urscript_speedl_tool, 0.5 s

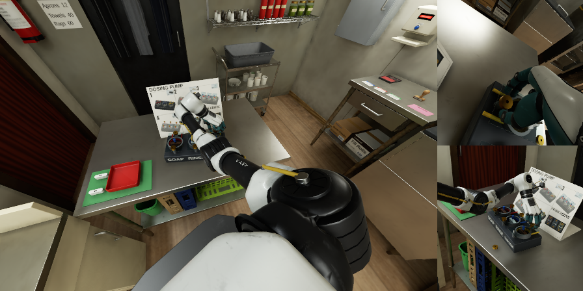R -18 576 596, 1 100 -1, 100 -1 3, 32, tips 15 24 125, 24 71 125, 7 70 125, -10 40 66, -21 39 60. Base. Head -40 50. Camera 682, 0 77 64, 100 0 0

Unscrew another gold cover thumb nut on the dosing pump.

speedl(in_tool([0.003, -0.002, 0.002, 0.00, 0.00, 0.00]), a=5)
rq_move(170)
set_thumb([0.000, 0.000, 0.000])
set_index([0.000, 0.000, 0.000])
set_middle([0.000, 0.000, 0.000])
set_ring([0.000, 0.000, 0.000])
set_little([0.000, 0.000, 0.000])
set_base([0.000, 0.000, 0.000])
set_head([0.00, 0.00])
